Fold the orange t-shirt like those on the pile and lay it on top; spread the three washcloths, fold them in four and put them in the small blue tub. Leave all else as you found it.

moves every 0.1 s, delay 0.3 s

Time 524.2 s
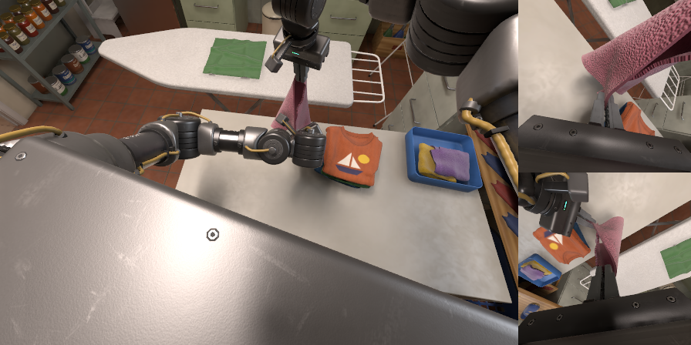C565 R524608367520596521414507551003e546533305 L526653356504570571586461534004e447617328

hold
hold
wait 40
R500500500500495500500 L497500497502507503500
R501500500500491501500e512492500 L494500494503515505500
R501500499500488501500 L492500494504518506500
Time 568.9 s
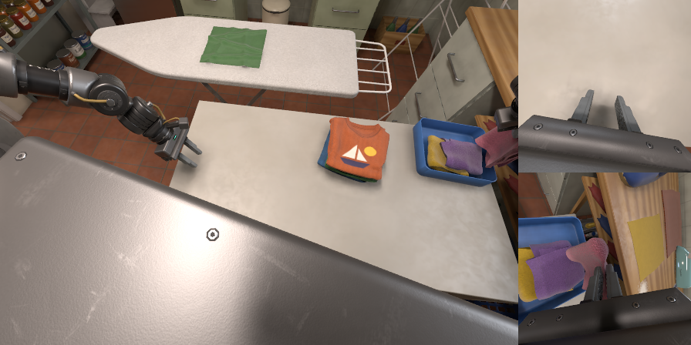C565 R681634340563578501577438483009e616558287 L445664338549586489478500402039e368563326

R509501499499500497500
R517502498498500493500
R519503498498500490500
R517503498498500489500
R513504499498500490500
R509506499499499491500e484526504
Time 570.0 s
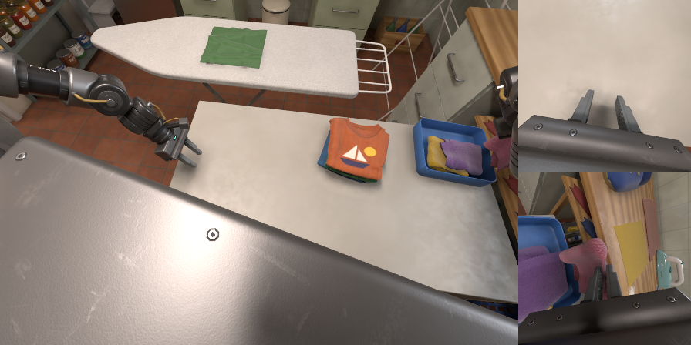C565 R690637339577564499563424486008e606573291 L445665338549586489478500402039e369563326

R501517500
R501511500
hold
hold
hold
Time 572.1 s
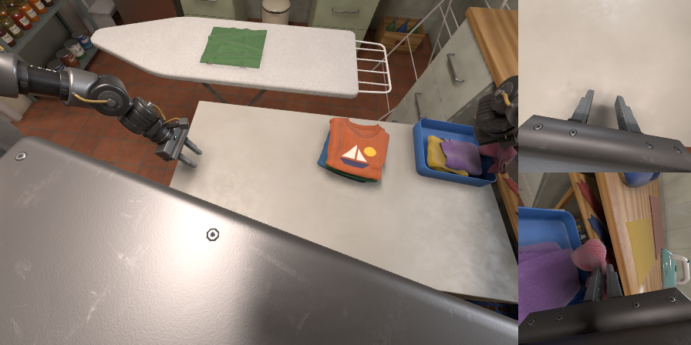C565 R684646340577563498563423486008e611576287 L445665338549586489478500402039e368563326

R480504504
R480505504
R479506504
R480507504
R480507504
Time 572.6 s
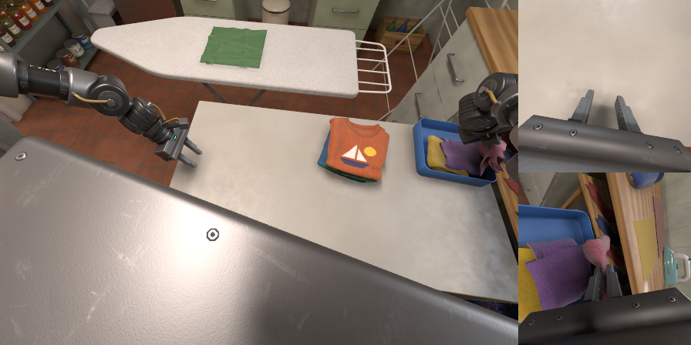C565 R674648342577563498563423486008e610576287 L445665338549586489478500402039e368563326

R481507504
R481508504
R482509503
R488506502
hold
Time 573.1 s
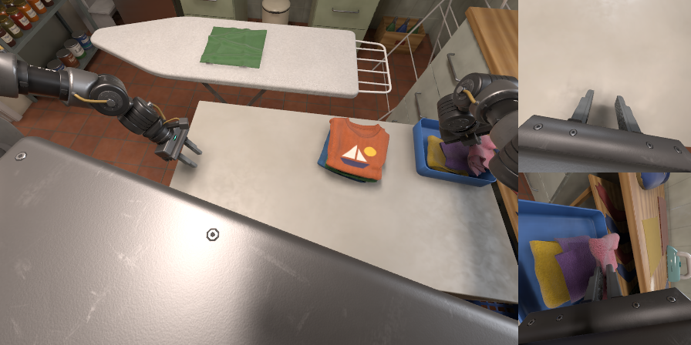C565 R664651344577564498563423486008e606579289 L445665338549586489478500402039e368563326

R500500500
hold
hold
hold
hold
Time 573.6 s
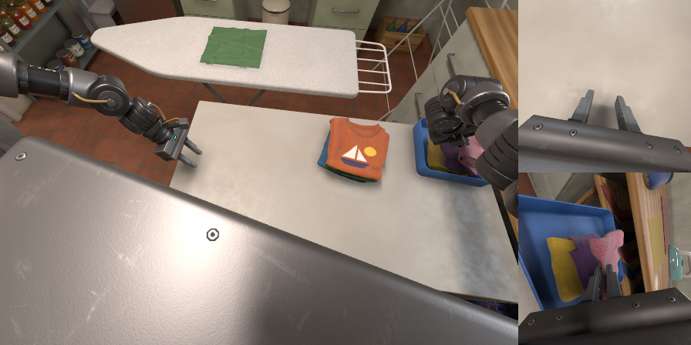C565 R659654345577563498563423486008e603580291 L445665338549586489478500402039e368563326

R494505501
R489509502
R486512503
R488510504
R489511503500500501500
R491510502
R492509502
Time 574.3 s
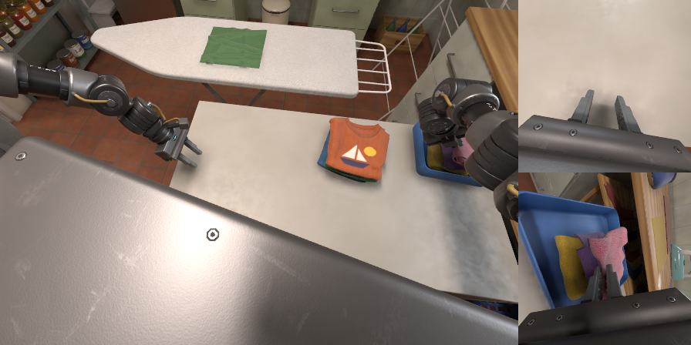C565 R656657346577563498563423486008e599582292 L445665338549586489478500402039e368563326

R493508502500500501500
hold
hold
R500500500
hold
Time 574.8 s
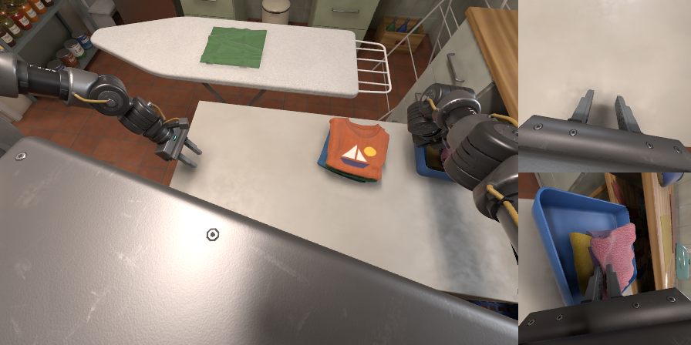C565 R651662348576564498564424486008e593586293 L445665338549586489478500402039e368563326

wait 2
R500500500500500500504
hold
R499499500500500500516
hold
R499497500
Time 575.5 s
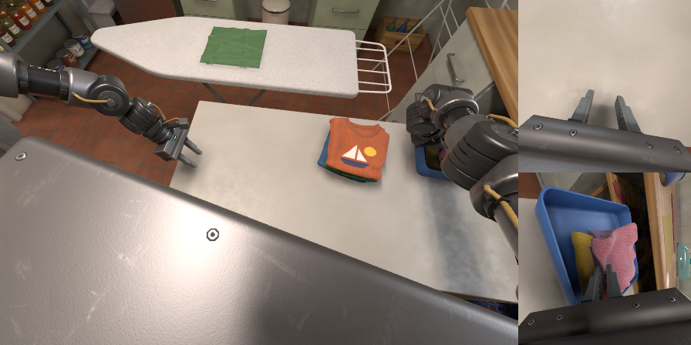C565 R651662348576565498564424486011e593586294 L445665338549586489478500402039e368563326

R494495501
R489492502500500500504
R485489503
R486486503501500501505
R491484502502499505500
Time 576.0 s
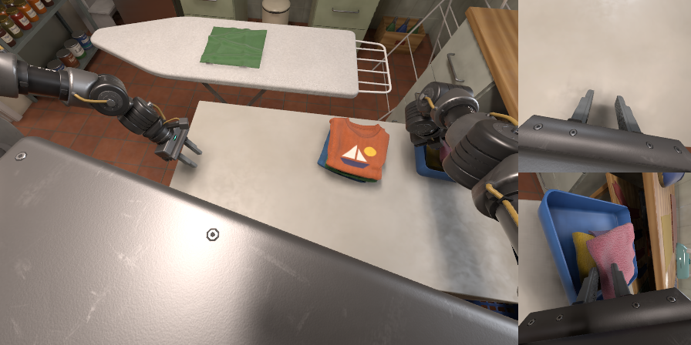C565 R649661348576565498564424486028e593585294 L445665338549586489478500402039e368563326

R498484499504499509506
R502483497505499511500
R503483496505498512506
R502484496504498512500
R502485496505498512510
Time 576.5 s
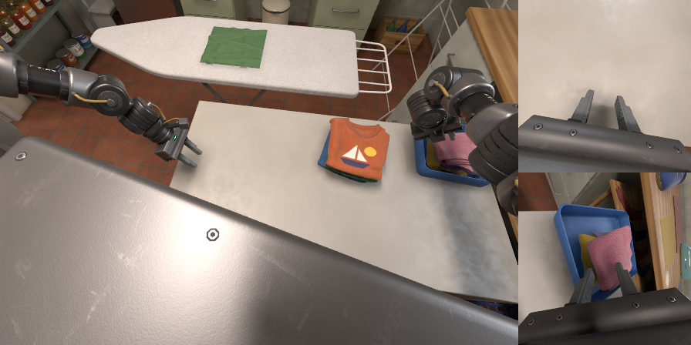C565 R644653349571571502570430484039e600580292 L445665338549586489478500402039e369563326

R502489496506498513500
R505492495508498513510
R507493494508498513500
R509494494508498513510
R511494494508498514500
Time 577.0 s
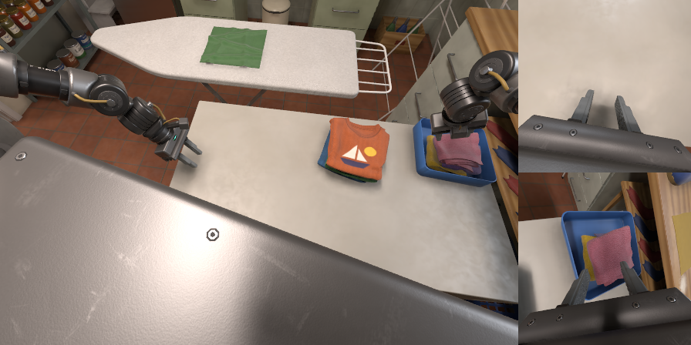C565 R645646347554583512584449481062e618573282 L445665338549586489478500402039e369563326

R512494493509498514509
R514495492509498513500
R516497491509498513510
R518498491509498513500
R517498491508498512500
